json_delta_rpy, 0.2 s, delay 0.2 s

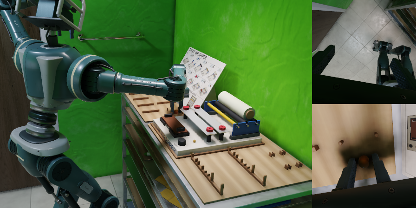R 511 -286 24, 0 0 -100, 87 -50 -1, 32. L 357 412 328, 0 0 -100, 0 -100 0, 110. Base. Camera -660 -1153 640, 70 60 -37, 66 -75 3

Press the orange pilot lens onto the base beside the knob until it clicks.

{"right": {"rotation": {"roll": 0.0, "pitch": 0.1, "yaw": -0.5}, "grip": 0.08}}
